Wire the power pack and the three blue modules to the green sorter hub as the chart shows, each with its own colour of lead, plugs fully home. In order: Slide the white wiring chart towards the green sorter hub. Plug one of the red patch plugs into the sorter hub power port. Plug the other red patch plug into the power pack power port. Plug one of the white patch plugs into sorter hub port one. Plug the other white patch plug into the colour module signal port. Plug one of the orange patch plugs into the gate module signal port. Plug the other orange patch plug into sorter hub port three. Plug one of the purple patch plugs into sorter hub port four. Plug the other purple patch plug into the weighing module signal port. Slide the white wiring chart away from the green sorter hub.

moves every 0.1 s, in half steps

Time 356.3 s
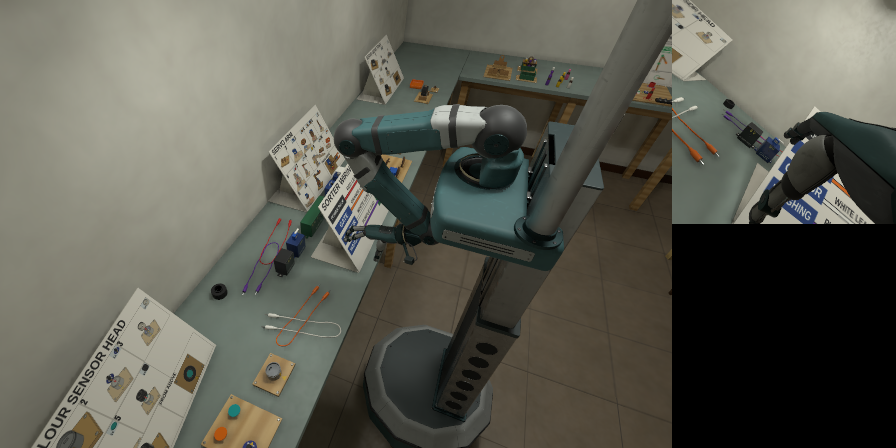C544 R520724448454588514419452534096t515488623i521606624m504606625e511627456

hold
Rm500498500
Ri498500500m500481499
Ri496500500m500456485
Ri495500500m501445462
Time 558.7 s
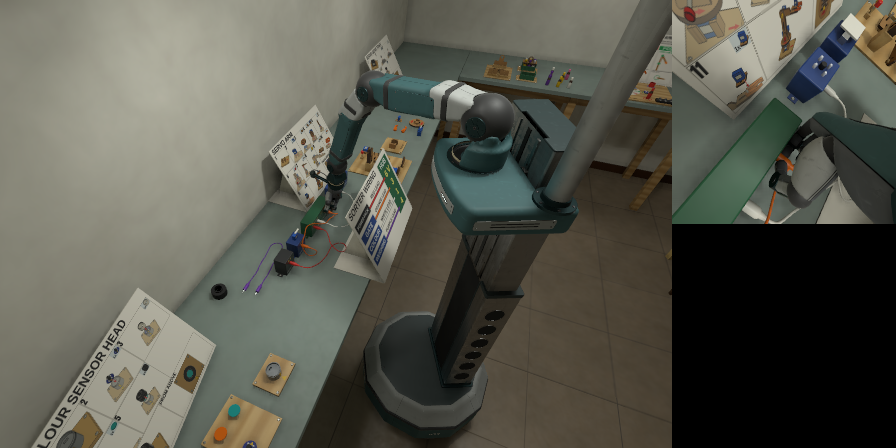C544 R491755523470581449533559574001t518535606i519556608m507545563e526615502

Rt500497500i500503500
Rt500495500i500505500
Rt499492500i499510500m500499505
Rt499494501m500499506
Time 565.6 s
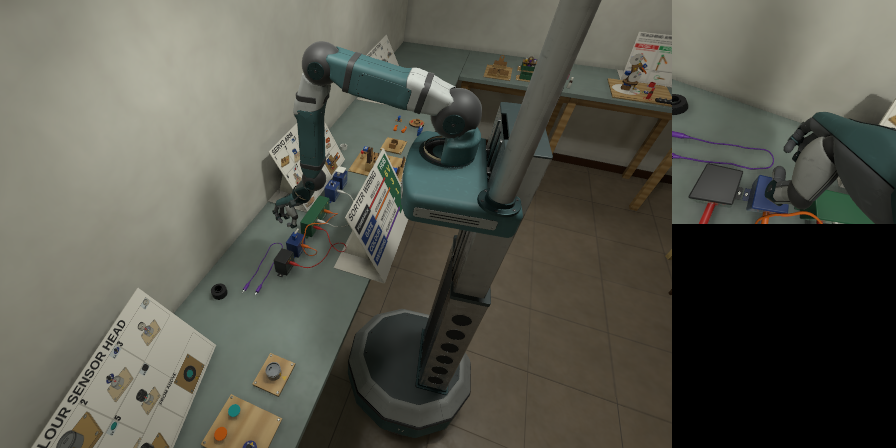C544 R453729477493596474422511562014t517526606i517568608m506544574e491589473

R434542390515454514500
R438550392515456514500
R440560395515458514500
R450570406514462512500
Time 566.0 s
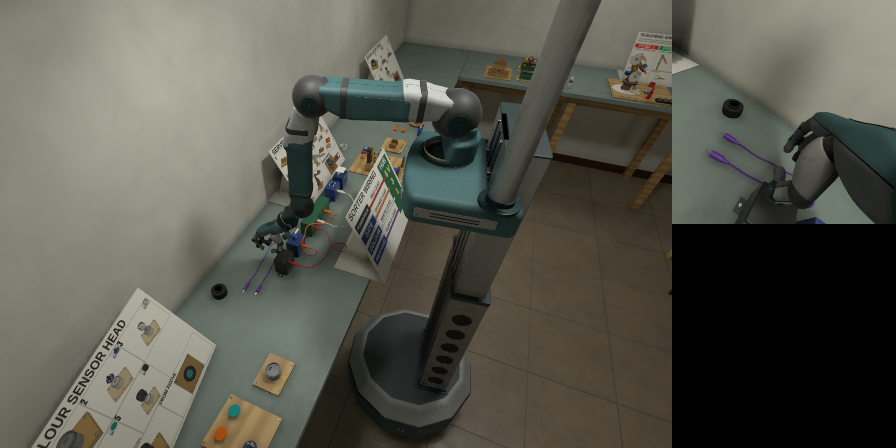C544 R440740456491598482406498534014t517526606i517568608m506544574e486603457

R461572417513468511500
R474558440510476510500
R485538462507484507500
R492520481
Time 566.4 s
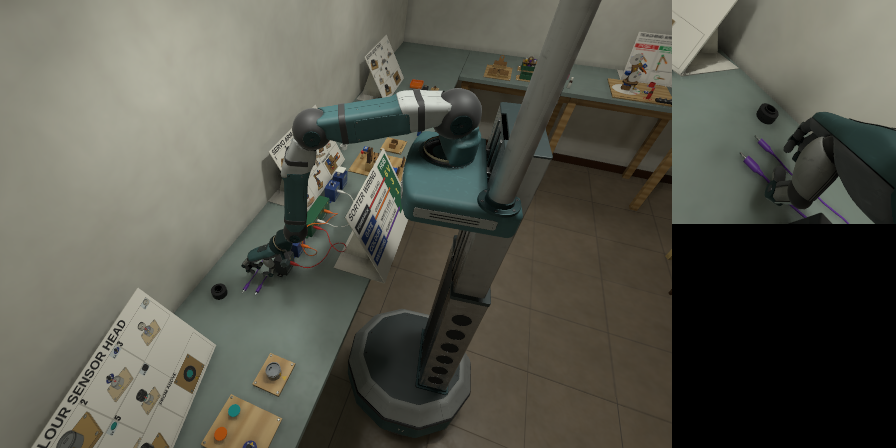C544 R434752443488599488402490515014t517526606i517568608m506544574e486617448

R497508492501498502500
hold
hold
hold
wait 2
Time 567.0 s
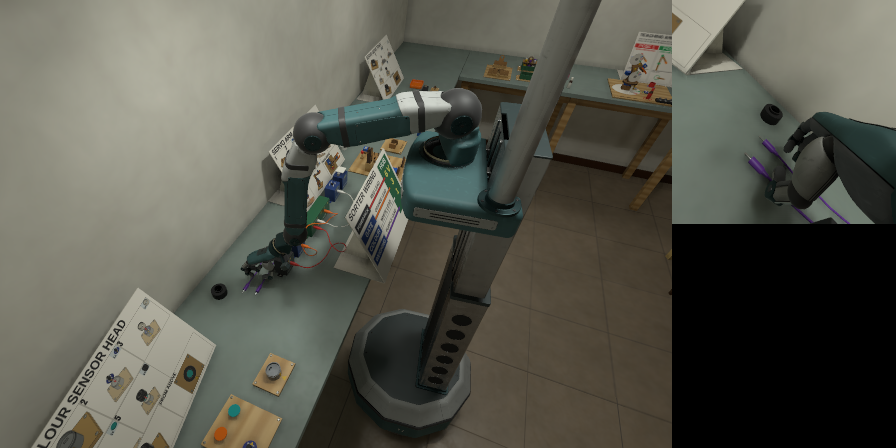C544 R433753442488599488402489514014t517526606i517568608m506544574e486619448

R499512488500498500500
R499528478500496500500
R499538474500494500500
R498540477
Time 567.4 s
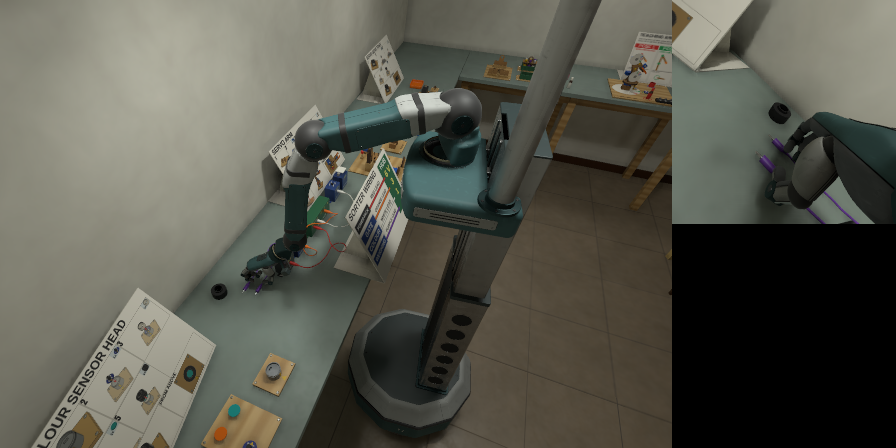C544 R433758438488599488401490512014t517526606i517568608m506544574e487624446

R500536486500496500500
R501528494
R500516500
hold
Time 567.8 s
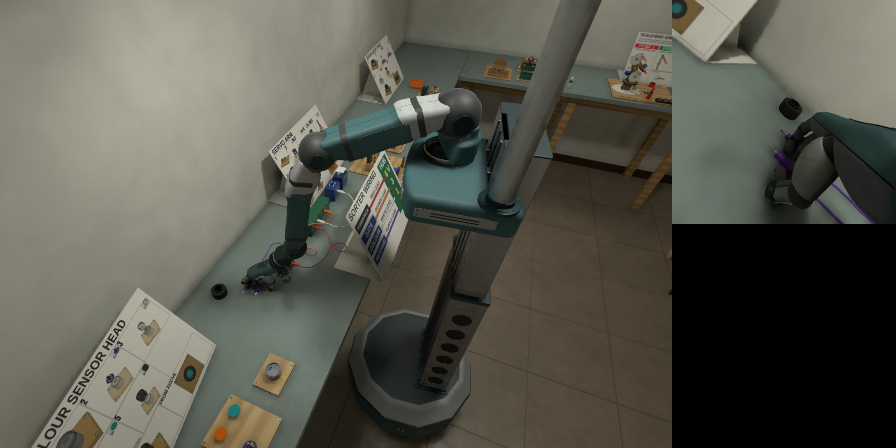C544 R433764436488599488401490510014t517527605i517568608m506544574e488630444

hold
Rt500504501i500495500
hold
Ri500495500
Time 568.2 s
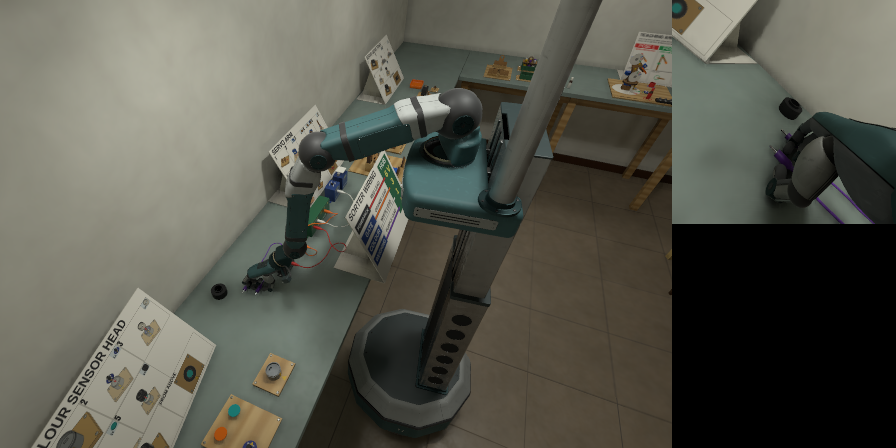C544 R433764436489599488401490510009t517529606i518564608m506544574e488630444

Rt500502501i500495500
Rt500502501i500495500
Rt500502501i501495500
Rt500503501i501495500
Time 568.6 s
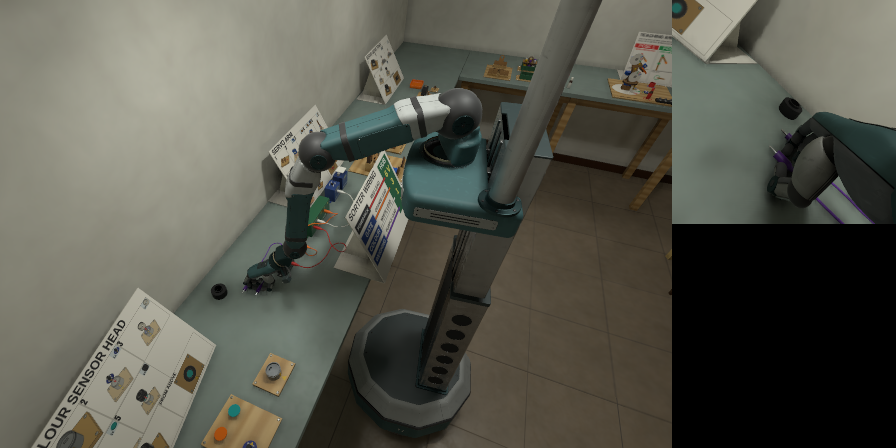C544 R433764436489599488401490510004t517532606i518558608m506544574e488630444

Rt500503501i501495500
Rt500500501i500499499
Rt501507497i501492495m500500499
Rt502515491i503485489m500500497
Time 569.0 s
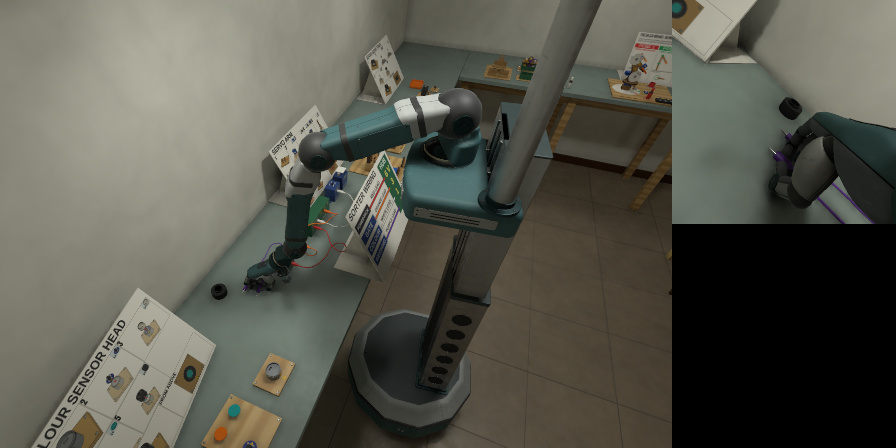C544 R433764436488599488401490510000t518534605i519556607m506544573e488630444

Rt503521488i505481486
Rt503519489i504482487m500500497
Rt503520489i505480487m500500497
Rt503520488m500500497
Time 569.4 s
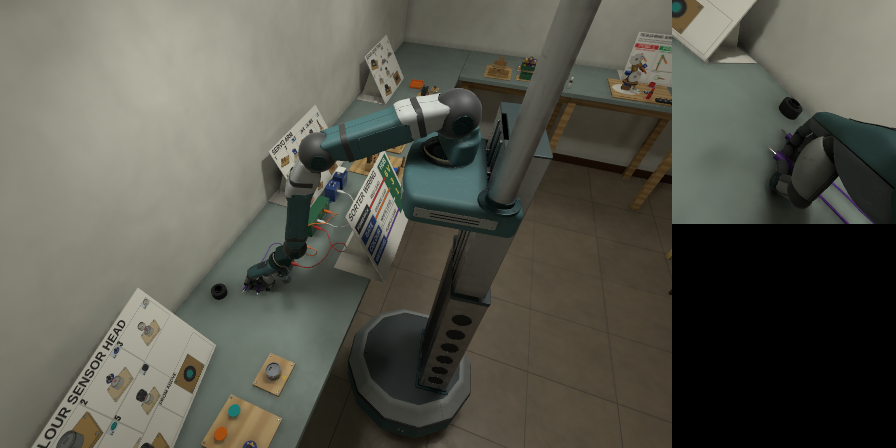C544 R433764436488599488401489510000t518536605i519555607m506544569e489630445

Rm500500497
hold
R501498502i505480485m500500497
R501486502
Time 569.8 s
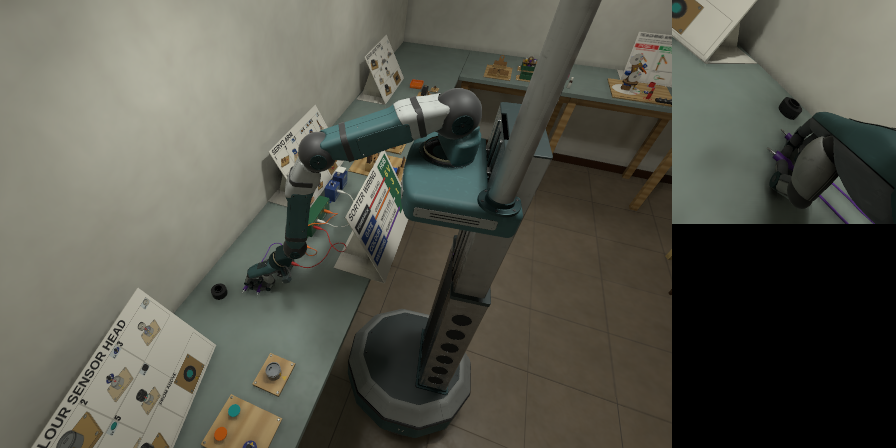C544 R433764437488599488401490510000t518536605i519555608m506544566e488630445

R500470500m500500497
R498450501
R499436506500502500500t502519488i504481486m500501498
R499422513500504500500t502515491i504484489
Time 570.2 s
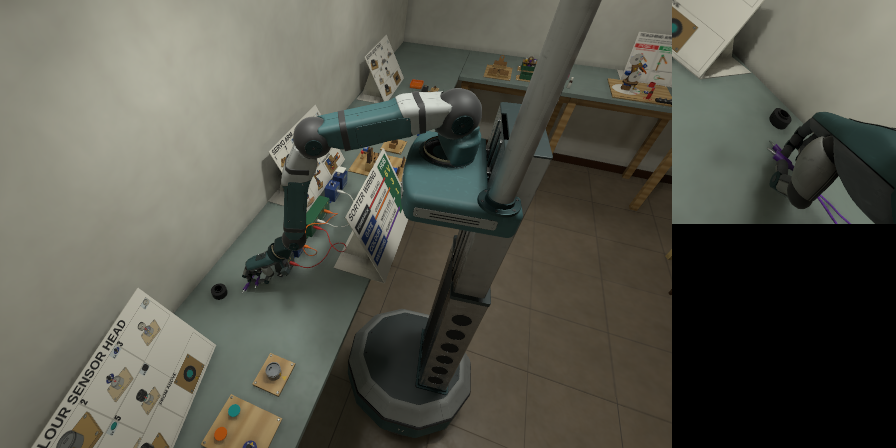C544 R433752437488599488401489511000t518536605i519555608m506544563e486620445

R500410520500504500500t502517490i504483488m500501499
R499396530500506500500t503519488i505481486
R500386534500508500500t503520487i505480485
R500380537499508498500
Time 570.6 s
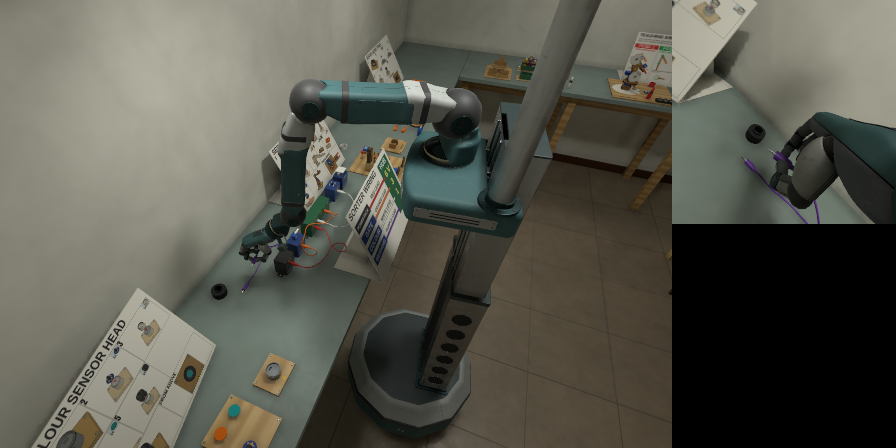C544 R433730444487598488402489516000t518536605i519555608m506545562e486598448

R499374540500508497500
R500372542500508497500
R499374540500508500500
R499374540500508500500
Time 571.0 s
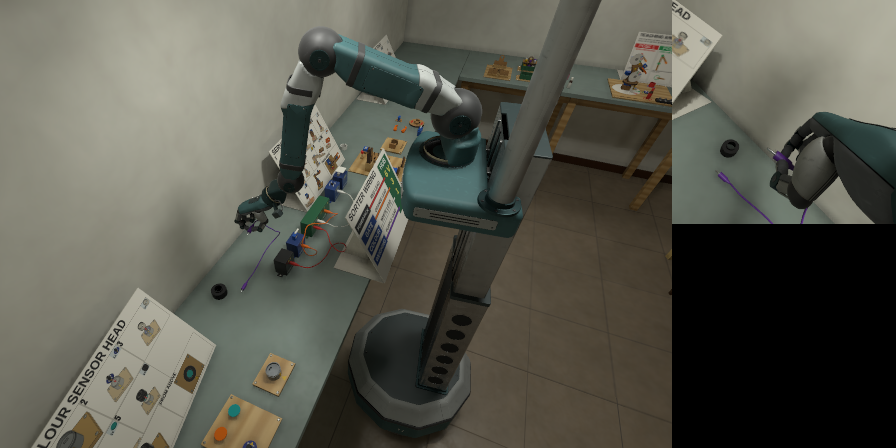C544 R433703452486598489403489522000t517536605i519555608m506545562e492573453

R499374540502508499500
R499374540500508497500
R500376534500508497500
R499380530500506500500
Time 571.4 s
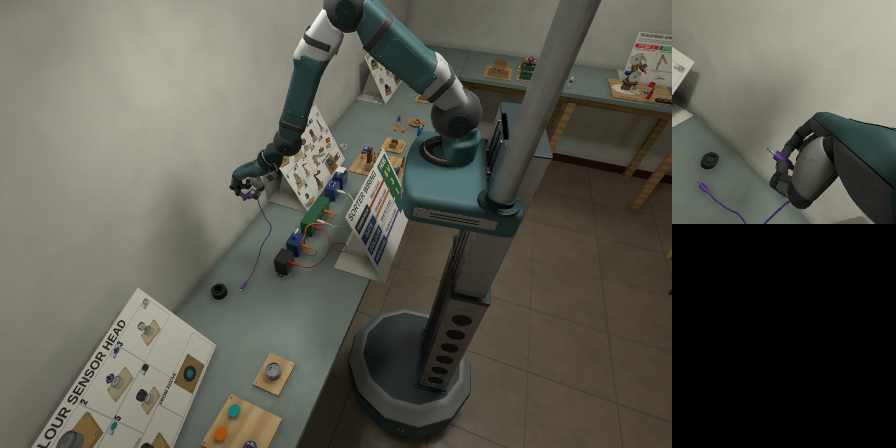C544 R433676460486599490404489527000t517536605i519555608m506545562e506551456

R499388523500504500500
R499394516
R500400510
R500406507t503519488i505481486
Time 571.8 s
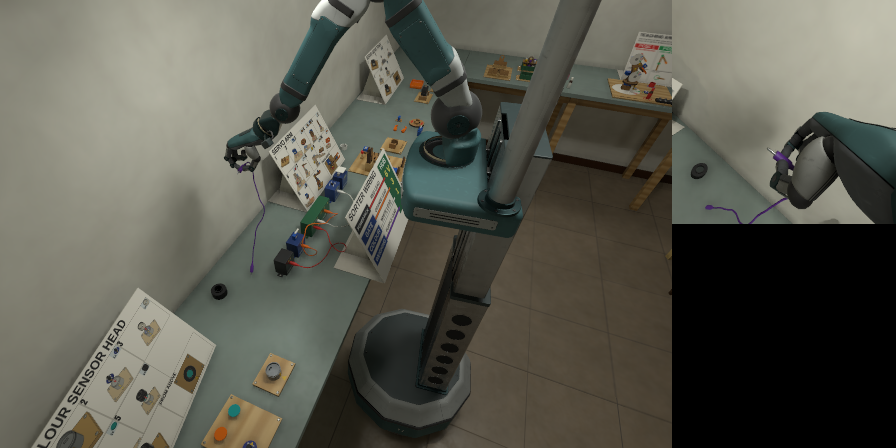C544 R433654462486599491405489529000t517536605i519555608m506545562e521538455

R498414504500500500500t502515492i503484490m500500499
R498428501t502511494i503488493m500501498
R498440501t501508495i502490494m500501499
R500456500
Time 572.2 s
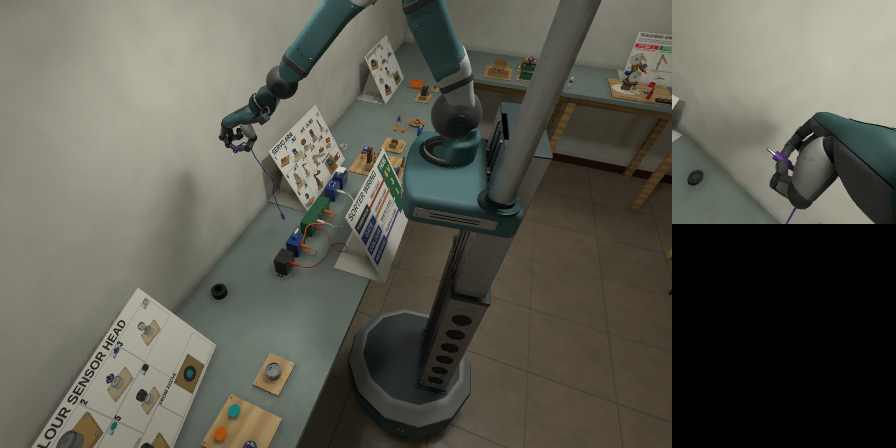C544 R433639463486599491405489529000t517535605i519555608m506546561e531531454

R500470500m500499501
R500484500
hold
hold
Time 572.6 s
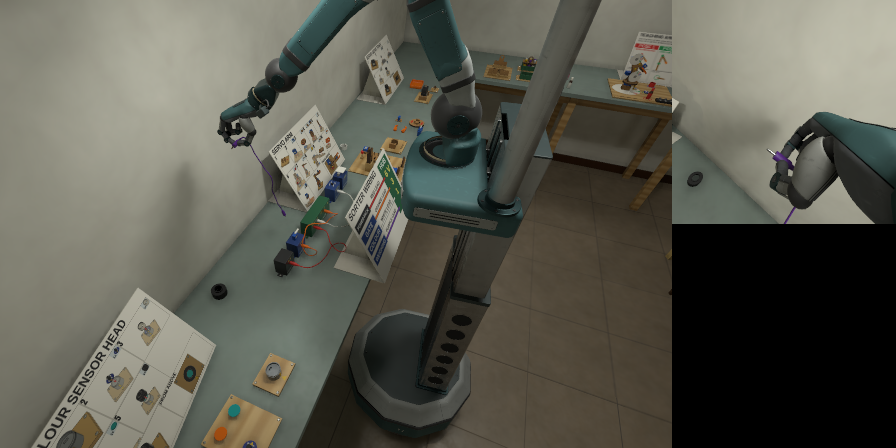C544 R433637463486599491405489529000t517535605i519555608m506545562e534530454

hold
hold
hold
hold
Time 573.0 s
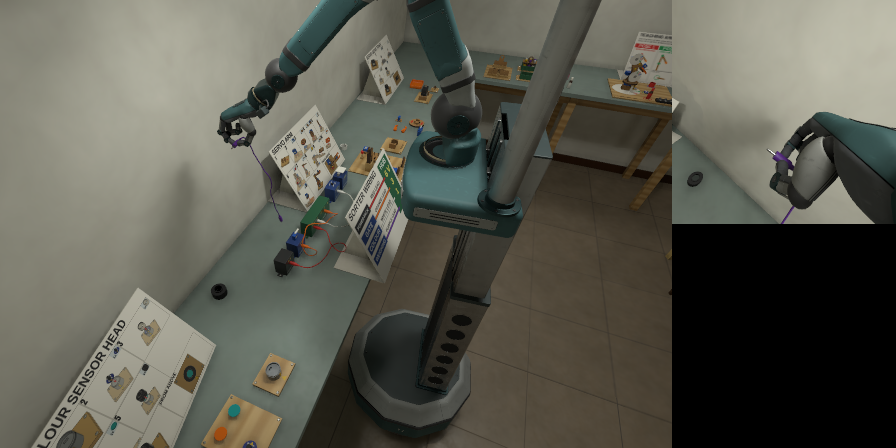C544 R433637463486599491405489529000t517535605i519555608m506545562e534530454

hold
hold
hold
hold
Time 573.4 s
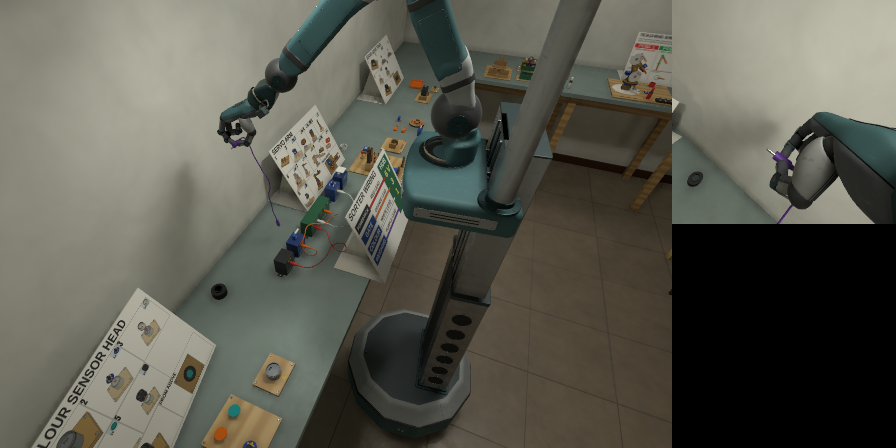C544 R433637463486599491405489529000t517535605i519555608m506545562e534530454

hold
hold
hold
hold
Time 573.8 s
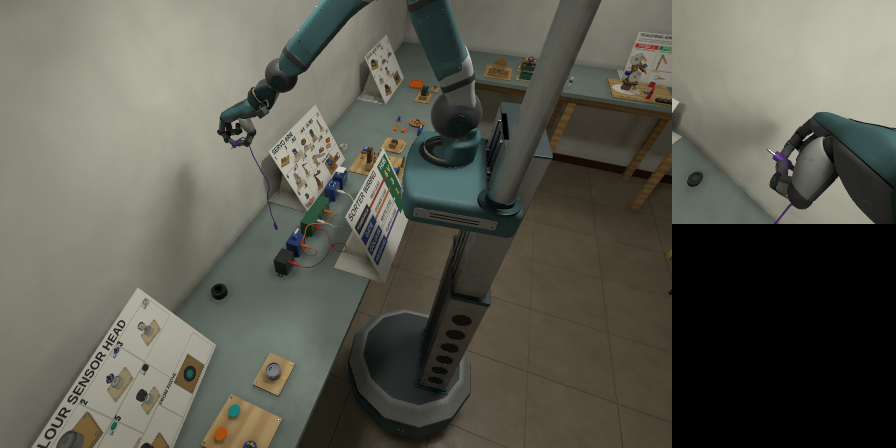C544 R433637463486599491405489529000t517535605i519555608m506545562e534530454

hold
hold
hold
hold
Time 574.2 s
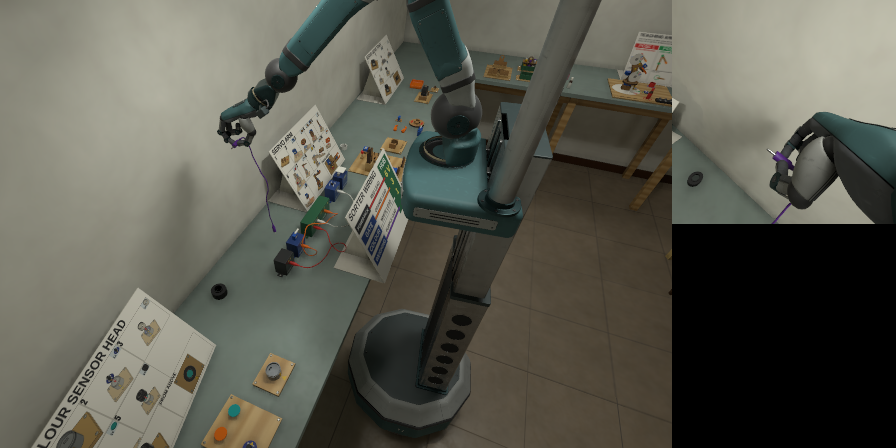C544 R433637463486599491405489529000t517535605i519555608m506545562e534530454

hold
hold
hold
hold
